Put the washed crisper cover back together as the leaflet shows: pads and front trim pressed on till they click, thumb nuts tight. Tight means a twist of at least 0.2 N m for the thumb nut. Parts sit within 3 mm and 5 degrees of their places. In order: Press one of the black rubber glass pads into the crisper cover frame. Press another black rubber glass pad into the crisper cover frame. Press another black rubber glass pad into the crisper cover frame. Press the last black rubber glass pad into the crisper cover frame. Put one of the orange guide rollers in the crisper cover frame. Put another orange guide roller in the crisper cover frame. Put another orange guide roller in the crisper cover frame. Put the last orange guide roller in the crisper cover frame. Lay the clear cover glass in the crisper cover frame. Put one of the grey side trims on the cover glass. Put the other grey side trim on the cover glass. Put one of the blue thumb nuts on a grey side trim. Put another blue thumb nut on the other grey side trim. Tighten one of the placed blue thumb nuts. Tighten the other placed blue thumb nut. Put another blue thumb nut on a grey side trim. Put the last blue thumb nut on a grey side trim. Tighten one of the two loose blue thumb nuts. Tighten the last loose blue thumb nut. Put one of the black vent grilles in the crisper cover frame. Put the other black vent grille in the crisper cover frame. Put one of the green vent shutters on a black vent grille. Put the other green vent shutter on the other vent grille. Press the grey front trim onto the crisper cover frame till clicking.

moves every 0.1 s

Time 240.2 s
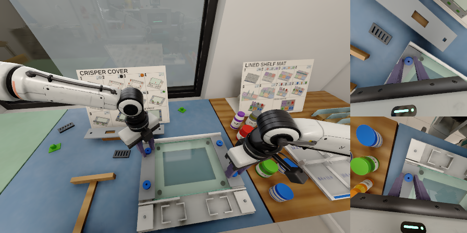C545 R555616290500600500407500462034e625546265 L471616312500600500560500580034e404521293

R500500500500448501500 L500500500500448500500
R500500500500448501500 L500499500499448500500e503495500
R500500500500447500500 L500500500499448500500
R500500500500447500500 L500500501500448500500
R499500500499448500500 L500500500500447500500e503495500
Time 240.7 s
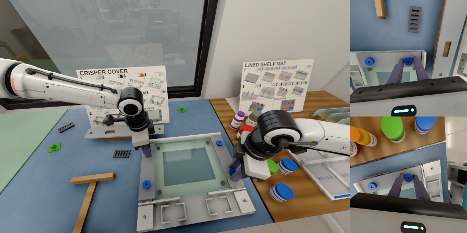C545 R555616290500600500482500402034e626546265 L471616312500600500466500594034e405519293

R500500500499448500500 L500500500500447500500
R500500500500448500500e500496501 L500500500500448500500
R500500500500448500500 L500500500500448500500
R500500500500447500500 L500500500500448500500e504494500
R500500500500447500500 L500500500499448500500
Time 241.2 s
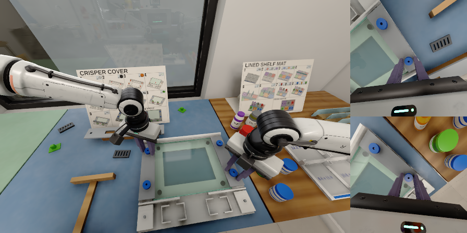C545 R555616290500600500573500432034e625544265 L471616312500600500402500522034e407516293

R500500500500448500500 L500499500499448500500
R500500500499448500500e500495501 L500500500500448500500e503494499
R500500500499448500500 L500500500500447500500
R500499500500448500500 L500500500500447500500e503493499
R500500500500451500466 L500500500500452500466
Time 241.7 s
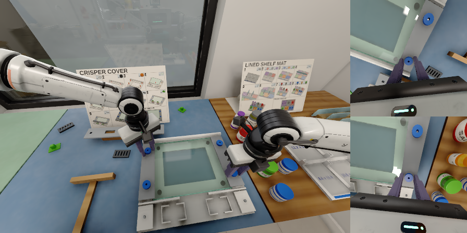C545 R554616290500600500597500525034e625542266 L471616312500600500429500429034e408513293

R500500500500470500500 L500500500500470500500
R500500500500490500500
L500500500
R500500500
hold
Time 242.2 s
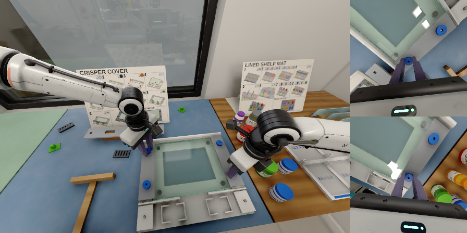C545 R555616290500600500587500550025e625542266 L471616312500600500450500413026e409512293

R500500500500504500500 L500500500500504500500
R500500500500522500500 L500500500500522500500e499501500
R500500500500542500500 L500500500500542500500
R500500500500552500500 L500500500500552500500e495504500
R500500500500553500500 L500500500500553499500
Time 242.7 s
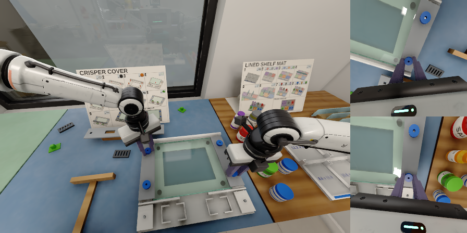C545 R555616290500600500600500498025e625543266 L471616312500600500413500451026e408514293

R500500500500553500500 L500500500500553500500
R500500500500553500500e500500500 L500499500500553500500e497504500
R500500500500553500500 L500499500500553499500
R500500500500553499500 L500499500500553499500e496504499
R500500500500553499500 L500499500500553500500
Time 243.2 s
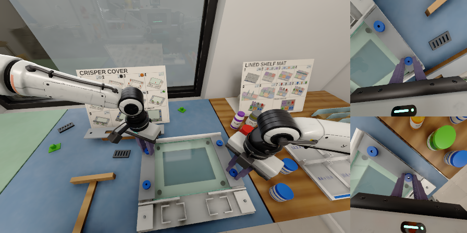C545 R554616290500600500560500420025e625544265 L471616312500600500408500539026e406517293

R500500500500553499500 L500499500500553500500e497504500
R500500500500553499500 L500499500500553499500
R500500500500554500500 L500499500500553499500e496503499
R500499500500554500500 L500499500500554500500
R500499500500553499500e500499500 L500499500500554500500e497502499
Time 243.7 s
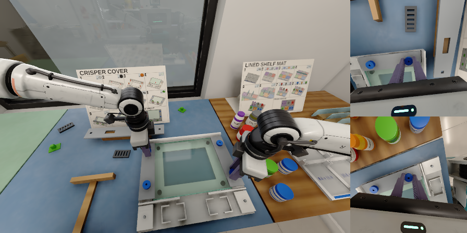C545 R555616290500600499463499407025e625546265 L471616312500600500484500599026e405519293

R500499500500553499500 L500499500500553500500
R500499500500553499500 L500499500500553500500
R500499500500553499500 L500499500500553500500e499502500
R500499500500553499500 L500499500500553500500
R500499500500553499500 L500499500500553499500e498501499
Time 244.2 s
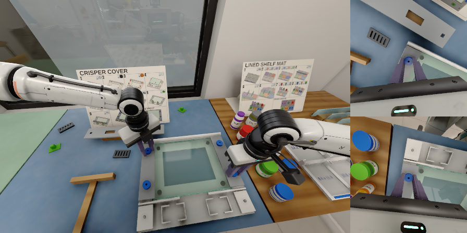C545 R554616290499600499400499492025e625547265 L471616312500600500582500557026e404521293

R500499500500553499500 L500499500500553499500
R500499500500553499500e500499501 L500499500500553500500
R500499500500553499500 L500499500500553500500
R500499500500553499500 L500499500500553499500e498501499
R500499500500553499500 L500499500500553499500
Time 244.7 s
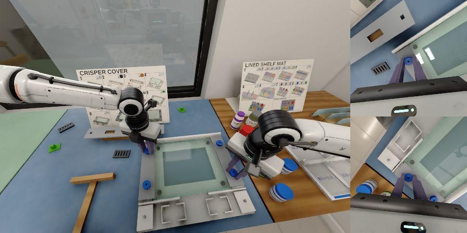C545 R555616290499600500440500580025e626548264 L471616312500600500592500461026e404523293

R500499500500553499500 L500499500500553500500
R500499500499550499500 L500499500500550499500e497501499
R500499500499531499500 L500499500500531499500
hold
R500499500500502500500 L500499500500501500500
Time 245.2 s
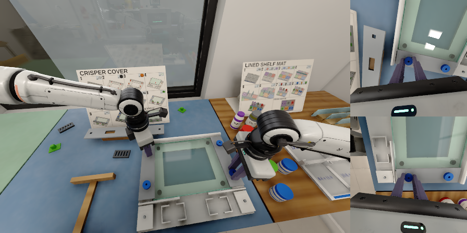C545 R555617290500600500504500600025e625550264 L471616312500600500547500412026e403523293

hold
hold
R500499500500500500514 L500499500500500500514
R500499500500499500509 L500499500500500500508
hold
R500499500500500500500
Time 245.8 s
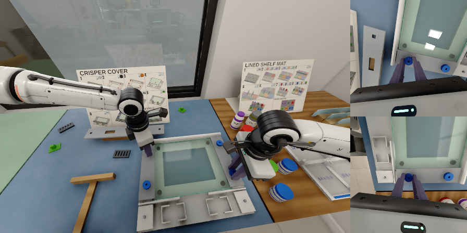C545 R555616290500600500504500600029e625550264 L471616312500600500547500412034e403523293

hold
hold
R500500499500496500500 L500500500500496500500
R500500499500477500500 L500500500500477500500
R500500500500457500500 L500500500500457500500
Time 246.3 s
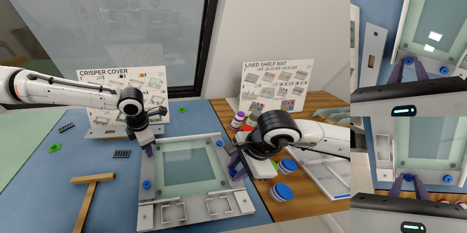C545 R555616290500600500489500599034e625550264 L471616312500600500560500420034e403523293

R500500500499448500500e500495502 L500500500500448500500e501497500
R500500500499447500500 L500500500500447500500
R500500500500447500500 L500500500500447500500e502496500
R500500500500446501500 L500500499500446500500
R500500500500446501500 L500500500500446500500e502496500
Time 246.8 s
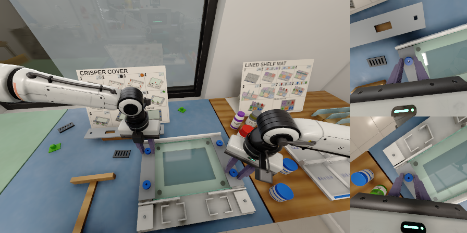C545 R555616290500600500410500544034e625548265 L471616312500600500600500508034e404522293

R500500500500446500500 L500500500500446500500
R500500500500446500500 L500500500500446500500
R500500500500446500500e500495501 L500500500500446500500e501496500
R500500500500447501500 L500500500500446500500
R500500500500447501500 L500500500499446500500e502495500
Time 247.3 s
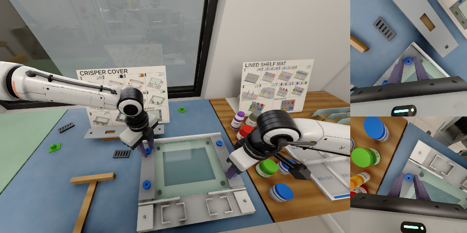C545 R555616290500600500416500446034e625546265 L471616312500600500544499590034e404520293

R500500500500446500500 L500500500499446500500
R500500501500446500500 L500499500500446500500
R500500500500446500500 L500500500500447500500e501494499
R500500500500446500500 L500500500500447500500
R500500500499446500500e500494502 L500500500500446500500
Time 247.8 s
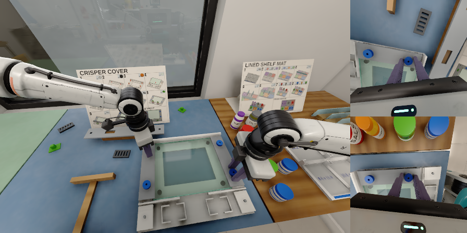C545 R555616290500600500503500400034e625546265 L471616313500600500447500584034e405518293

R500500500499447500500 L500500499499446500500
R500499500500447500500 L500500500499446500500e503494500
R500500500500446500500 L500500500500446500500
R500500500500446500500 L500500500500446500500
R499500500499446500500 L500500500500446500500e504495500
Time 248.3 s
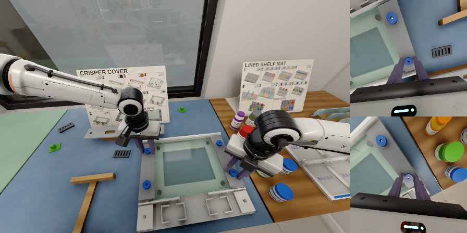C545 R555616290500600500587500451034e625544266 L471616312500600500400500497034e406516293

R500500500499447500500 L500500500500446500500
R500500500500447500500 L500500500500447500500e503493499
R500500500500446501500 L500500500500447500500
R500500500500450500466e500495500 L500500500500450500466e503492499
R501500500500469500500 L500500500500469499500
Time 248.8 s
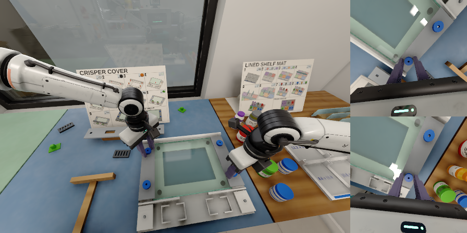C545 R555616290500600500588500547034e625542266 L471616312500600500449500414034e409512293

R500500500500489500500 L500500500500489500500
L500500500
R500500500500504500500 L500500500500504500500
R500500500500523500500 L500500500500523500500
R500500500500543500500 L500500500500543500500
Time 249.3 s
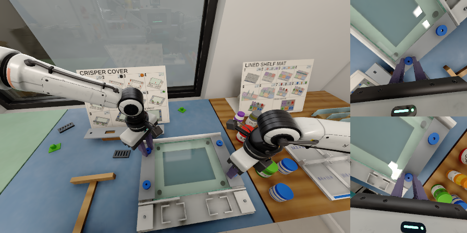C545 R555616290500600500591500543025e625542266 L471616312500600500444500417026e408512293

R500500500500551500500 L500500500500551500500e496505500
R500500500500553500500 L500500500500553500500
R500500500500553500500 L500500500500553500500
R500500500500553499500e499500501 L500500500500553500500e498504500
R500500500500553499500 L500500500500553500500
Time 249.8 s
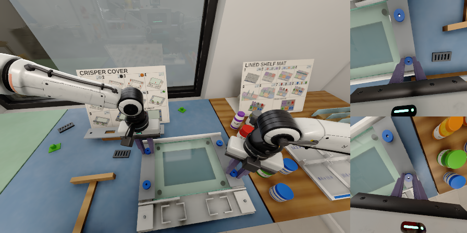C545 R555616290500600500585500447025e625544265 L471616312500600500400500502026e407515293

R500500500500553499500 L500500500500553500500
R500500500500553499500 L500500500500553500500e497503500
R500500500500553500500 L500500500500554500500
R500500500500553500500 L500500500500554500500
R500500500500554499500e500500501 L500500500500553500500e498503500
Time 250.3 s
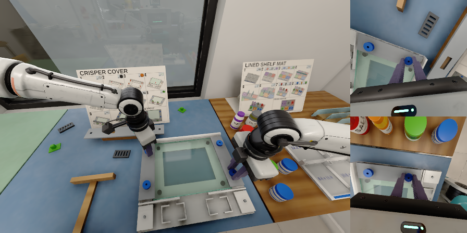C545 R554616290500600500500500400025e625546265 L471616312500600500449500586026e405519293

R500500500500554499500 L500500500500553500500
R500499500500553500500 L500499500500553500500
R500499500500553500500 L500499500500553500500e499502500
R500499500500553500500 L500499500500553500500
R500499500500553500500 L500499500500553500500
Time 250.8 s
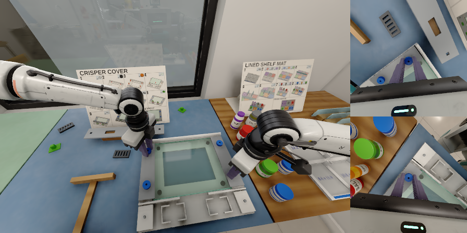C545 R554616290500600500415500448025e625547265 L471616312500600500546500589026e404520293

R500499500500553500500e500500500 L500499500500553500500e498503500
R500499500500553500500 L500499500500553499500
R500499500500553500500 L500499500500553499500e498501499
R500499500500553499500 L500499500501553500500
R500499500500553499500 L500499500501553500500
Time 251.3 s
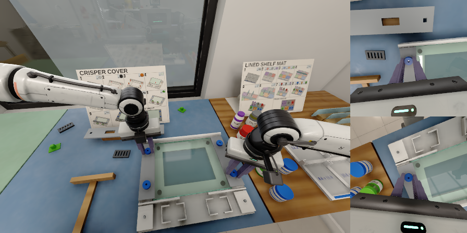C545 R554616290500600500411500545025e625548265 L471616312500600500600500508026e404522293

R500499500500553499500 L500499500500553499500e498501499
R500499500500553499500e500500501 L500499500500553499500
R500499500500553499500 L500499500500553500500
R500499500500550499500 L500499500500550500500
R500499500500531499500 L500499500500531500500
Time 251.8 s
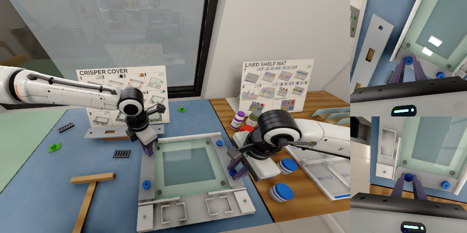C545 R555616290500600500489500599025e625549264 L471616312500600500561500421026e403524293

hold
R500499500500502500500 L500499500500502500500
hold
hold
R500499500500499500515 L500499500500499500515
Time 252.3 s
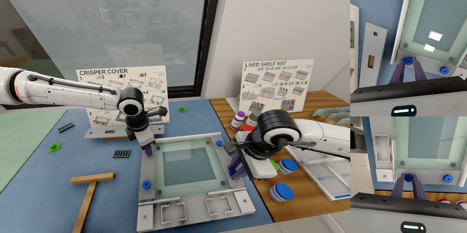C545 R555616290500600500498500600025e625550264 L471616312500600500553500415026e403524293

R500499500500499500509 L500499500500499500508
R500499500500500500500
hold
hold
hold
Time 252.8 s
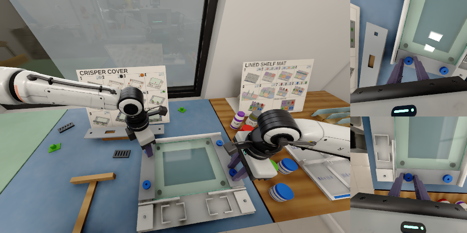C545 R555616290500600500498500600034e625550264 L471616312500600500554500416034e403524293

R500500499500496500500 L500500500500497500500
R500500499500478500500 L500500500500478500500e501496500
R500500500500458500500 L500500500500458500500
R500500500500449500500 L500500500500450500500
R500500500500448500500e500495502 L500500500500448500500e500497500
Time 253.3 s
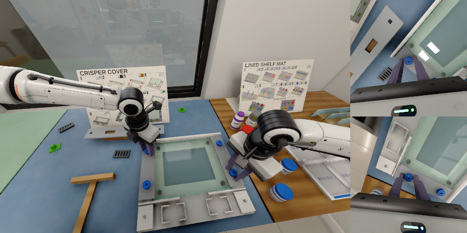C545 R555616290500600500447500585034e625549264 L471616312500600500589500454034e403523293

R500500500500448500500 L500500500500447500500
R500500500499447500500 L500500500500448500500e502495500
R500500500499447500500 L500500500500448500500
R500500500500448501500 L500500500500448500500
R500500500500448501500 L500500499500448500500e501497500
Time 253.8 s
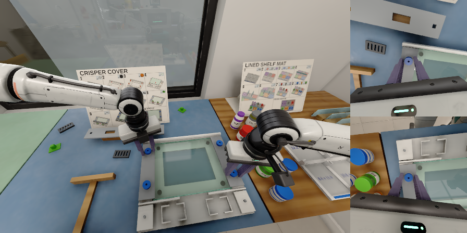C545 R555616290500600500400500502034e625547265 L471616312500600500587500550034e404522293

R500500500500448500500 L500500500500447500500
R500500500500448500500 L500500500500447500500e503495500
R500500500500447500500 L500500500500448500500
R500500500500447501500e500495500 L500499500500448500500
R500500500500448501500 L500500500499448500500e502496500
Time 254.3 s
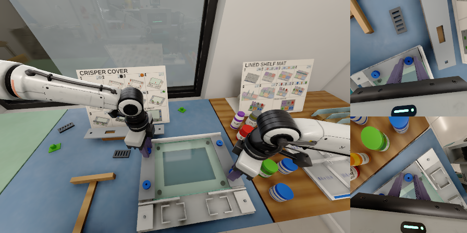C545 R555616290500600500445500416034e625546265 L471616312500600500505500600034e404519293

R500500501500448500500 L500500500499448500500
R500500500500447500500 L500500500500448500500
R500500500500447500500 L500500500500447500500e502495500
R500500500500448500500 L500500500500447500500
R500500500499448500500 L500500500500448500500e504495500
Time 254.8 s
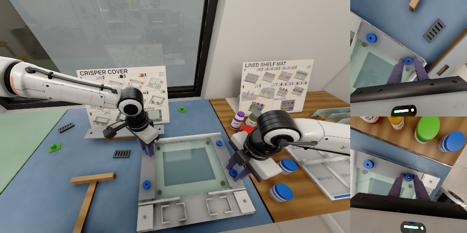C545 R555616290500600500541500409034e625545265 L471616313500600500418500558034e406518293

R500500500499448500500 L500500500500448500500
R500500500500448500500e500495501 L500499500500448500500e502494499
R500500500500447500500 L500500500500448500500
R500499500500447500500 L500500500500448500500e503494500
R500500500500448500500 L500500500500448499500
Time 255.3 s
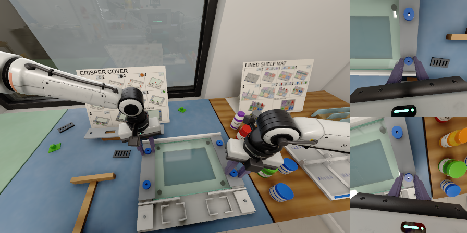C545 R555616290500600500599500485034e625543266 L471616312500600500407500463034e407514293

R500500500500448500500 L500500500500447499500e503494499
R500500499499451500500 L500500500499451500500
R500500500499470500500 L500500500500470500500
R500500500500490500500 L500500500500490500500
R500500500
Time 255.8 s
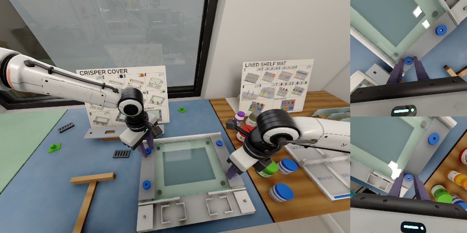C545 R554616290500600499587500550034e625543266 L471616312500600500451500413034e408512293

R500500500500500500466 L500500500500500500466
hold
hold
hold
hold
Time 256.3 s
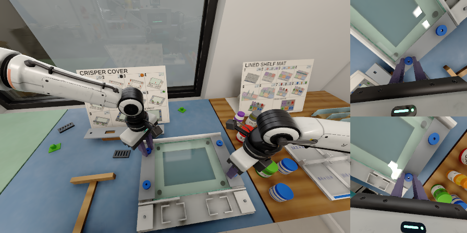C545 R555616290500600500587500550026e625543266 L471616312500600500451500413026e408512293

R500500500
R500500500500504500500 L500500500500504500500
R500500500500523500500 L500500500500523500500
R500500500500543500500 L500500500500543500500e497503500
R500500500501551500500 L500500500500551500500
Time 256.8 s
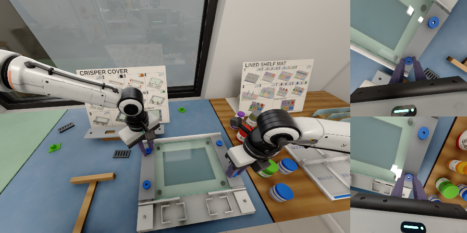C545 R555616290500600499598500518025e625543266 L471616312500600500424500435026e408514293

R500500500501552500500e499500500 L500500500500553500500
R500500500500553499500 L500500500500553500500
R500500500500553500500 L500500500500553500500e497503500
R500500500500553500500 L500500500500553500500
R500500500500553499500 L500500500500553500500
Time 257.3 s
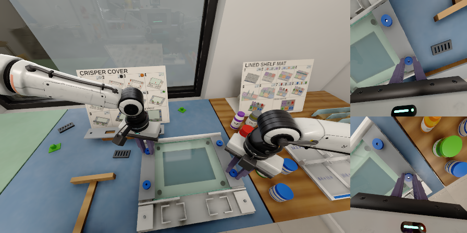C545 R555616290500600500568500427025e625544265 L471616312500600500404500529026e406517293

R500500500500554499500 L500500500500553500500e497504500
R500500500500553500500 L500499500500553500500
R500500500500553500500 L500499500500553500500e497501499
R500500500500553500500e500499500 L500499500500553500500
R500500500500553500500 L500499500500554500500
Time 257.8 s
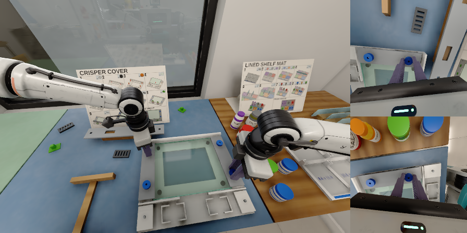C545 R554616290500600500473500404025e625545265 L471616312500600500474500597026e405519293

R500500500500553499500 L500499500500554500500
R500500500500553499500 L500499500500553499500e497503499
R500500500500553500500 L500499500500553499500
R500499500500554500500 L500499500500553500500
R500499500500554500500 L500499500500553500500e499502500
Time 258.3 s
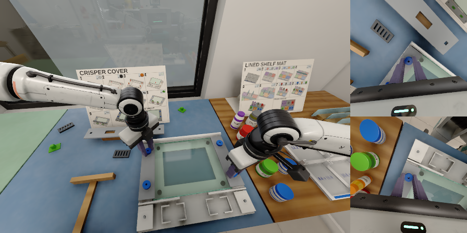C545 R555616290500600499404500472025e625547265 L471616312500600500569500573026e404521293

R500499500500553499500e501501500 L500499500501553500500
R500499500500553499500 L500499500501553500500
R500499500500553499500 L500499500500553500500
R500499500500553499500e499500501 L500499500500553500500e500502500
R500499500500553499500 L500499500500554500500
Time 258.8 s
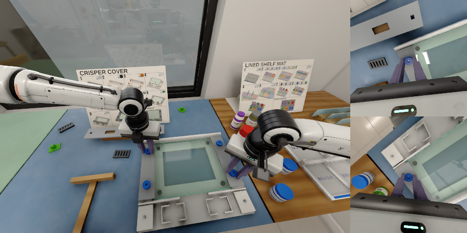C545 R555616290500600500425500566025e625548264 L471616312500600500598500481026e404523293

R500499500500554499500 L500499500500554500500e497501499
R500499500500555499500 L500499500500554499500
R500500500500551500500 L500499500500551500500e499502500
R500500500500532500500 L500500500500533500500
R500500500500512500500
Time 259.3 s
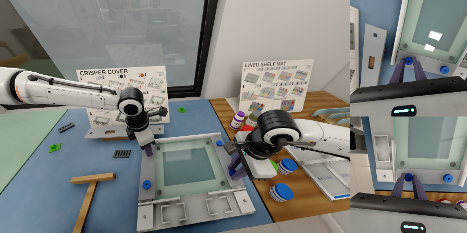C545 R555616290500600500501500600026e625550264 L471616313500600500548500413026e403524293

L499500499
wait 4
R500501500
hold
hold
R500501500500501500514 L499500500500500500515
R500501500500501500509 L499500500500500500508
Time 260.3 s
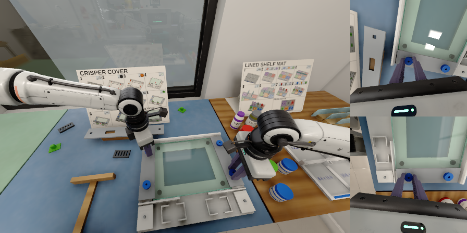C545 R555616290500600500504500600025e625550264 L471616313501600500547500412026e403524293

hold
hold
hold
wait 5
L500501499
hold
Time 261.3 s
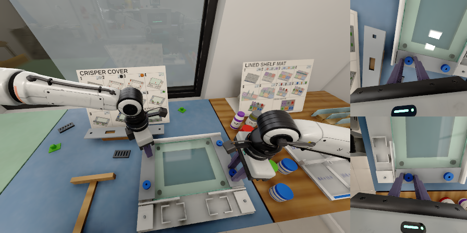C545 R555617290500600500504500600034e625550264 L471616312501600500547500412034e402524293

hold
hold
L500500500500477500500e504498501
L500500501500455500500
L501500501500447500500e501496500
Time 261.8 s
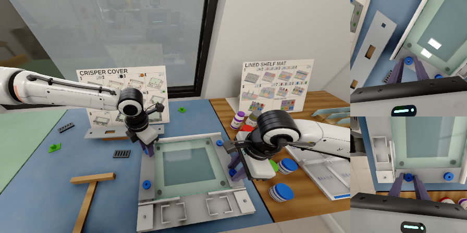C545 R555616290500600500504500600034e625550264 L471616312500600500580500440034e403524293

L500500500499446500500
L500499500499446500500
L500500500500446500500e502496500
L500500500500446501500
L500500500500450500500
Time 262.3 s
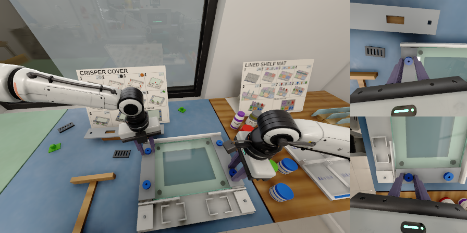C545 R555616290500600500504500600034e625550264 L471616312500600500593500537034e404522293

L500500500500469500500
hold
L501500500500499500500
L500500500500500500466
L500500500
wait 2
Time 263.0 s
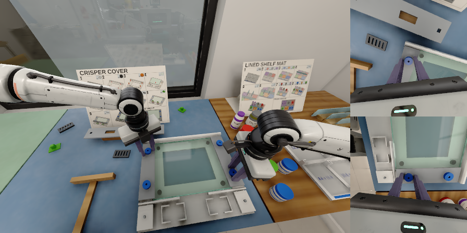C545 R555616290500600500504500600034e625550264 L471616312500600500584500554034e404522293

hold
hold
L500500500500504500500e501497500
L500500500500522500500e501498500
L500500500500542500500
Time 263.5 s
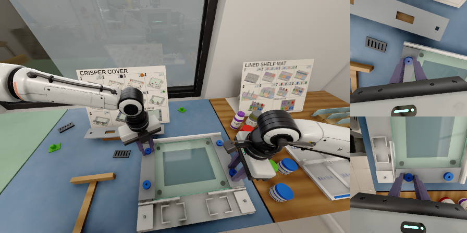C545 R555616290500600500504500600034e625550264 L471616312500600500591500541026e404521293

L500500500500550500500
L500500500500552500500e499501500
L500500500500553500500
L500500500500553500500
L500500500500553499500e498501499
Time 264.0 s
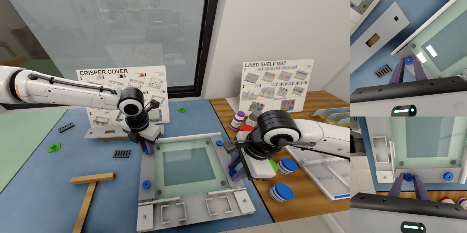C545 R555616290500600500504500600034e625550264 L471616312500600500586500449027e403524293

L500500500501549500500
L500500500500530500500
L500500500500512500500
hold
hold
